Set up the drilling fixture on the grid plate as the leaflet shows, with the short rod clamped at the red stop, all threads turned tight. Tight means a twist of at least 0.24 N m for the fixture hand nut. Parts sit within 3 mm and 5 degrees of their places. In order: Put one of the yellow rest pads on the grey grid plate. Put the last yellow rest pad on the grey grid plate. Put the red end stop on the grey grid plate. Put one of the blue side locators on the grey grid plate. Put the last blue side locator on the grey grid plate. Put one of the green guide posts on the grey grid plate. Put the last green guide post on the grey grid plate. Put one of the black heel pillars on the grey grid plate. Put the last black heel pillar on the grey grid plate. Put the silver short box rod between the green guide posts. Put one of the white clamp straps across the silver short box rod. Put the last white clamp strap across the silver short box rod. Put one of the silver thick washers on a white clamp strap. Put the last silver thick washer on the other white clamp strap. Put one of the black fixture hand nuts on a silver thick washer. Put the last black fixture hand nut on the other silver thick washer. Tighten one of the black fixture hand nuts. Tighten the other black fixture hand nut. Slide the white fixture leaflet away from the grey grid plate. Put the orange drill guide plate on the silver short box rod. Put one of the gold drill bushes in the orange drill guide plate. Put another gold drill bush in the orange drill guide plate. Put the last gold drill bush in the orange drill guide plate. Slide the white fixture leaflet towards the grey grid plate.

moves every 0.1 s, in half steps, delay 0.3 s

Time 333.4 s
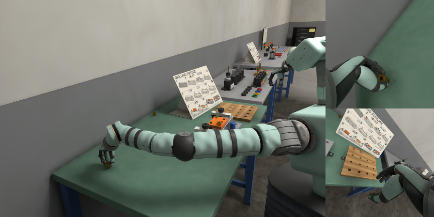C521 R655590572500600501461499592041t513513604i520566605m505566605e736563535 L436640466500600500579500439018t513478604i520449605m505445605e515592411

L504486500
L514470503e498480495
L528458510t500491498
L554454521t501490497
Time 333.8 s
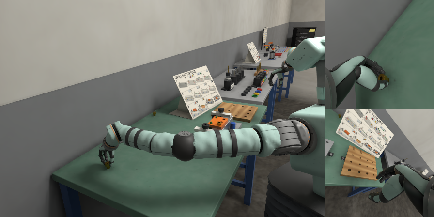C521 R655590572500600501461499592041t513513604i520566605m505566605e736563535 L435640466500600500579500439017t513476604i520449605m505445606e515592411

L578458532t501489497i499505498m500507497
L592466536t501488497
L594472540
L593474542
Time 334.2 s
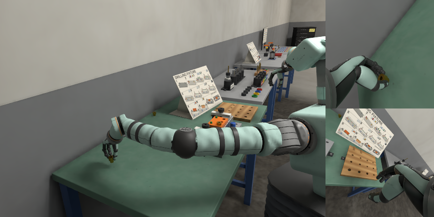C521 R655590572500600501461499592041t513513604i520566605m505566605e736563535 L442633469499600500579501439016t513476604i520449605m505446606e516585406

L593476542
L594476540
L594476540
L594476540
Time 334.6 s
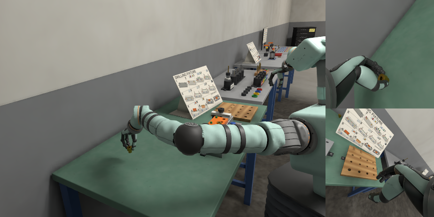C521 R655590572500600501461499592041t513513604i520566605m505566605e736563535 L459627476499600500579501439016t513476604i520449605m506446605e518578399

L596476541
L593476542
Re496500503 L593476542e491498538
L593478542
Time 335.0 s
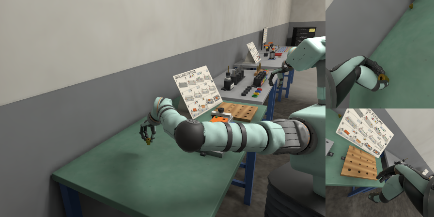C521 R655590572500600501461499592041t513513604i520566605m505566605e736563535 L482622486499600500579501439016t513476604i520449605m506446605e518576399

L594476540
L594476540
L592478539
L592478539
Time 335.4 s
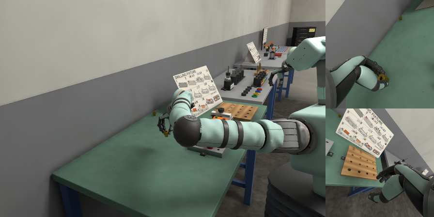C521 R655590572500600501461499592041t513513604i520566605m505566605e736563535 L502618496499600500579501439016t513476604i520449605m506446605e517576406

L592476539
L592478539
L592478539
L592478539
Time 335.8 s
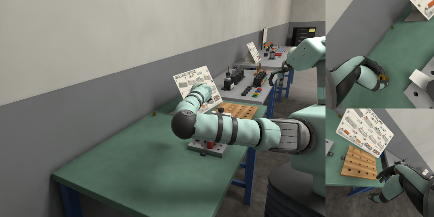C521 R655590572500600501461499592041t513513604i520566605m505566605e736563535 L523614505499600501579501439016t513476604i520449605m506446605e516576419

L592478539
L592482539t500488497i500504499m499507497
L593488537
L587500536
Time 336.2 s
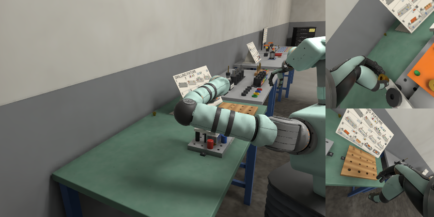C521 R655590573500600501461499592041t513513604i520566605m505566605e736563535 L543609514499600500579501439016t513476604i520449605m506446605e520572438

L576514531
L551528520
L525534508
L507520499
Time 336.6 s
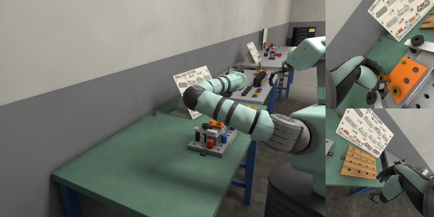C521 R655590573500600501461499592041t513513604i520566605m505566605e736563535 L563608523499600500579501439016t513476604i520449605m505446605e529565456

L500504496
L500498496501500498500
hold
hold
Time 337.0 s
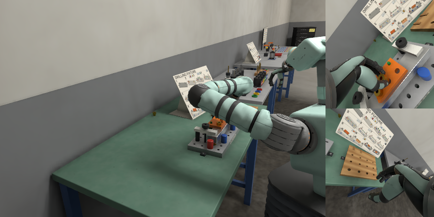C521 R655590573500600501461499592041t513513604i520566605m505566605e736563535 L571614527499600500579501439016t513476604i520449605m505446605e533567462

L498500499
L498504499
L499506497e498516504
L500506496e498516504
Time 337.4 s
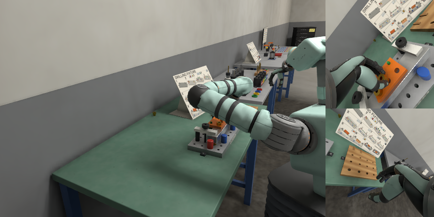C521 R656590573500600501461499592041t513513604i520566605m505566605e736563535 L571614526500600500579500439016t513476604i520449605m505446605e533567462

L500506496
L499504497
Lt499489497i499503499m500508497
L499498497
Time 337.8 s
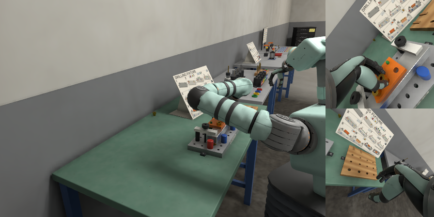C521 R655590573500600500461499592041t513513604i520566605m505566605e736563535 L571616526500600500579500439016t513476604i520449605m505446605e533569463

hold
hold
hold
hold
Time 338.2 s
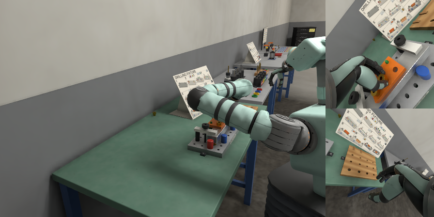C521 R655590573500600501461499592041t513513604i520566605m505566605e736563535 L571617527500600500579500439016t512476604i520449605m505446605e533570463

L497498494
hold
hold
hold
L499502497
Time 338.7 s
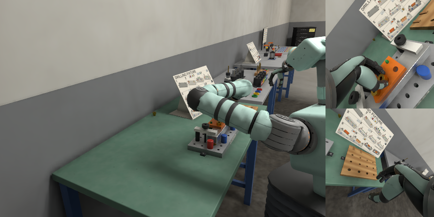C521 R655590573500600501461499592041t513513604i520566605m505566605e736563535 L570617526500600501579500439016t512476604i520449605m505446605e532570462

L499508497
L499508497
L499506497
hold
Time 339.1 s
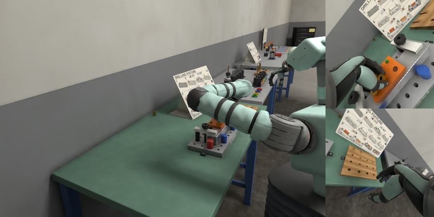C521 R656590573500600501461499592041t513513604i520566605m505566605e736563535 L570618526500600500579500439016t512476604i520449605m505446605e532570462

L498500495
hold
hold
L497498496t500492498i500502500m500506498
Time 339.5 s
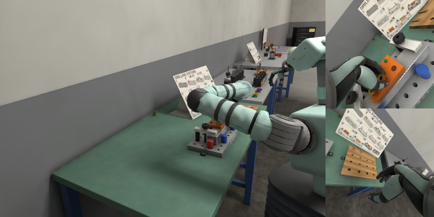C521 R656590573500600501461499592041t513513604i520566605m505566605e736563535 L570619526500600501579500439016t512476604i520449605m505446605e532571463

Lt500497499i500501500m500502499
Lt500501500i500499500m500499500
L499496497
L500494496t500501500i500498500m500498500
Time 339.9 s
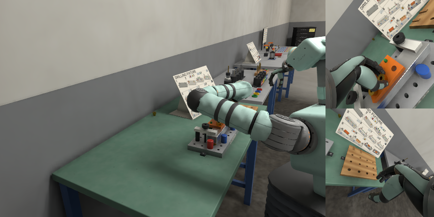C521 R656590573500600501461499592041t513513604i520566605m505566605e736563535 L570619526500600500579500439016t513476604i520449605m505446605e532571463

L498490495t500502500i500497500m500497500
L489472492499504502500t500506500i500492500m500494500
L472454488498508504500t500511500i500486500m500489500
L443458475495512504500t500512500i500486500m500489500
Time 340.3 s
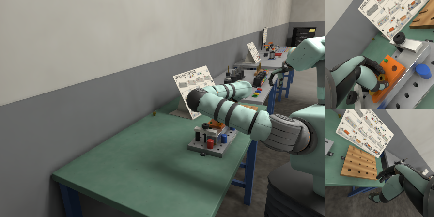C521 R655590573500600501461499592041t513513604i520566605m505566605e736563535 L570619526500600500579500439020t513478605i520447605m505444605e532571462

L417470464495518506500t500507500e455522431
L402484458495520506500
L398494458495518506500
L400498459495518509500
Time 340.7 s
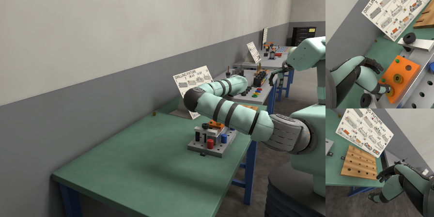C521 R656590573500600500461499592041t513513604i520566605m505566605e736563535 L561611523497600498574501433043t513489605i520433605m505433605e528568456

L401498460495516509500
L402498458495516506500
L402498458495516506500
L401500460496516507500
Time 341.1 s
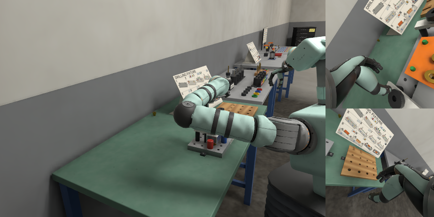C521 R655590572500600501461499592041t513513604i520566605m505566605e736563535 L541610515492600495565501424047t513490605i520431605m505431605e519575436

L401500460496516507500
L401500457495518509500
L402500458495518509500
L402498458498516508500
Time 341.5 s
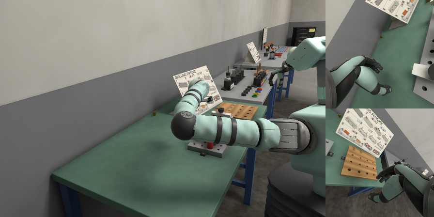C521 R655590572500600501461499592041t513513604i520566605m505566605e736563535 L516611505487599493554501416047t513490605i520431605m505431605e516577418

L402500458498516508500
L402500458497518510500
L401500460497518510500
L403500461497518510500
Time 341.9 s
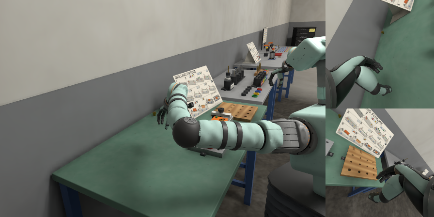C521 R655590572500600501461499592041t513513604i520566605m505566605e736563535 L496611497481598492544501410047t513490605i520431605m505431605e517577406

L404500459497520510500
L409502459496520512500
L416508463496518512500
L436514471498514508500
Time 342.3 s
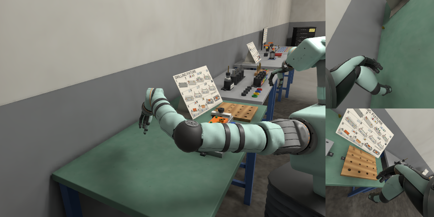C521 R655590572500600501461499592041t513513604i520566605m505566605e736563535 L471612487473596494529502404047t513490605i520431605m505431605e518578401

L458518481
L482512491
hold
L503496499
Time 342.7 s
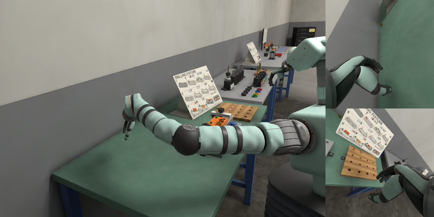C521 R655590572500600501461499592041t513513604i520566605m505566605e736563535 L454615480467594496517502401047t513490605i520431605m505431605e517582403

hold
hold
B505496497
B513489491
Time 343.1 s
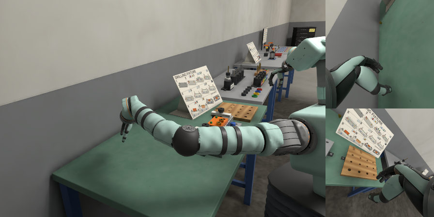C521 R655590572500600501461499592041t513513604i520566605m505566605e736563535 L452616480467594496517501401047t513490605i520431605m505431605e516583404

L503496506499502502500 B522482484
B531476478
B538469474
B543464470
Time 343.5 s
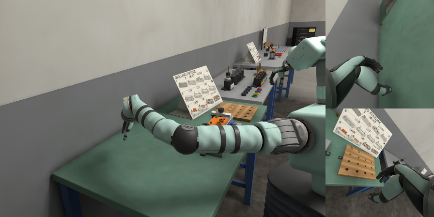C521 R658589576500600501463499593041t513513604i520566605m505566605e738563537 L454616487467594497515502401047t513490605i520431605m505431605e516583409

B546461467
B548460465
B549460465
B547461466
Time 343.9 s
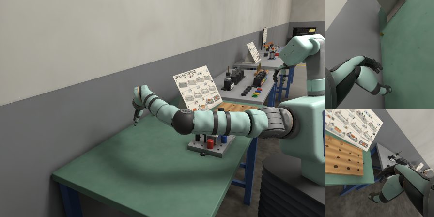C521 R674590599500600500471500596041t513513604i520566605m505566605e749563551 L462616528466594499506501400047t513490605i520431605m505431605e518583441

B544463469
B539468473
B532474477
L500496491 B524480483
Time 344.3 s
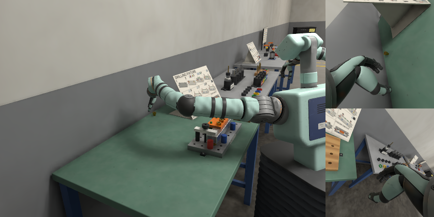C521 R696590623500600500481500598041t513513604i520566605m505566605e765563567 L478616575466594503495501400047t513490605i520431605m505431605e524583482

B515488489
B506495495
hold
hold
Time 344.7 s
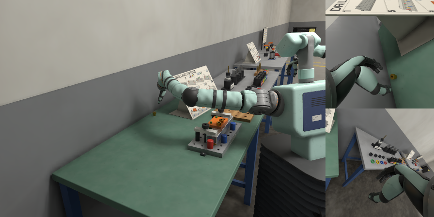C521 R710590636500600500487500599041t513513604i520566605m505566605e777562577 L490616601466594505489501401047t513490605i520431605m505431605e530583509

hold
hold
hold
hold
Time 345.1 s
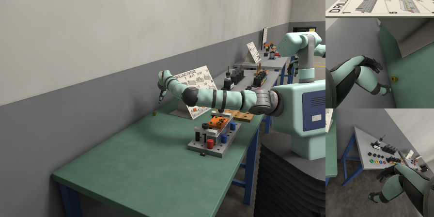C521 R711589636500600501488499599041t513513604i520566605m505566605e779562578 L491616603466594505489502401047t513490605i520431605m505431605e531583512

hold
hold
hold
L496508507500508500500
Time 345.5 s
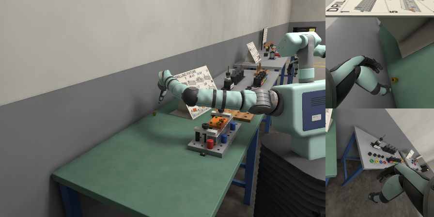C521 R711590637500600501488499599041t513513604i520566605m505566605e779563578 L491616604466594505488501401047t513490605i520431605m505431605e531583513

L489520517500514500500
L480530521502512501500
L474536525
L470538527500494500500
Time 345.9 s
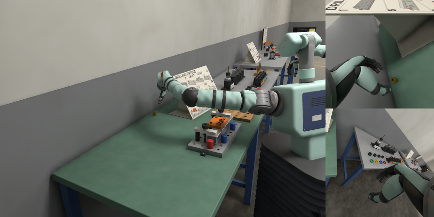C521 R711590637500600501488499599041t513513604i520566605m505566605e779563578 L490617605467594507484501401047t513490605i520431605m505431605e531584514

L471536525500488500500
L476530521501486503500
L481522515501488503500
L489510508
